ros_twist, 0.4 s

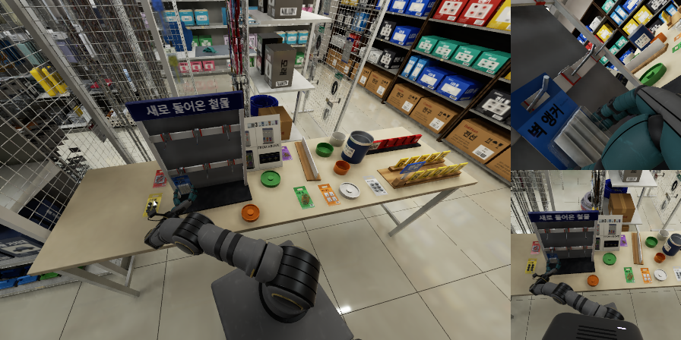R 581 182 125, 97 -24 8, -24 -97 2, 55, tips 13 9 105, 18 78 107, 4 76 105. Base. Camera 11 123 764, 61 -32 -73, -46 -89 0

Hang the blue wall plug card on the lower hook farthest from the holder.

twist: {linear: {x: 0.009, y: -0.003, z: -0.011}, angular: {x: 0.00, y: 0.00, z: 0.00}}
gripper: {position: 0.041}
thumb: {thumb_x: 0.000, thumb_y: 0.000, thumb_z: 0.000}
index: {index_x: 0.000, index_y: 0.000, index_z: 0.000}
middle: {middle_x: 0.000, middle_y: 0.000, middle_z: 0.000}
cmd_vel: {linear: {x: 0.000, y: 0.000}, angular: {z: 0.000}}
